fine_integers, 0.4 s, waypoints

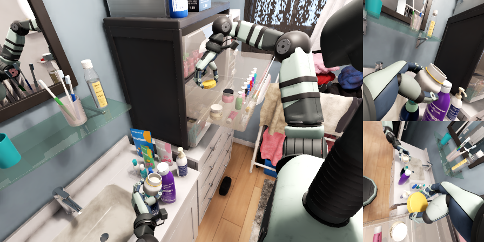R 434 -376 444, -23 -4 -97, 69 70 -19, 46, tips 13 9 105, 20 69 105, 5 68 105, -9 35 48. L 485 -6 201, 11 -95 -31, -97 -3 -24, 56, tips 12 -6 105, 20 -74 105, 6 -74 105, -9 -36 46. Camera 170 263 774, 43 -68 -60, -87 -49 -7
43416,-37550,44394,-11331,-27118,1818,4635,1276,918,10473,1996,6851,10544,523,6774,10507,-857,3543,4750,48473,-560,20086,13837,-15929,12697,5601,1210,-578,10473,2007,-7449,10542,561,-7428,10516,-875,-3626,4644

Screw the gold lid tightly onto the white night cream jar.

44681,-27788,42774,-6401,-29201,-2476,3171,1512,4127,9683,1819,5150,10250,511,5179,10106,-854,3500,4786,48443,-524,20126,13826,-15914,12713,4128,1496,-3994,9776,1883,-5693,10435,522,-5679,10212,-872,-3581,4682
